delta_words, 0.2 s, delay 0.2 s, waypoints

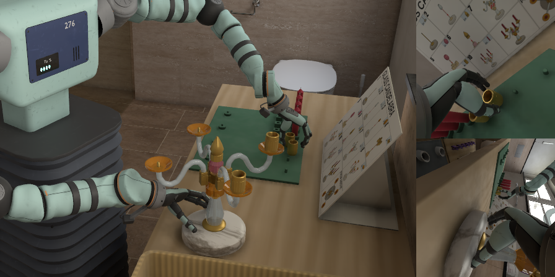R 1 783 1038, 74 59 -32, 44 -8 89, 80, tips 2 -6 103, 13 88 104, 3 85 105. L 271 772 1403, 0 100 0, -100 0 6, 43, tips 13 -11 105, 20 -67 105, 6 -67 106. Base. Camera 818, 1 48 88, 100 -2 0

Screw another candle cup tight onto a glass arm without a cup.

R down 6 near 2 tipleft 1 close 2t510500501i505497501m500499500 L down 7 ccw 1 close 1t500499500i500501500m500502500 B500500500
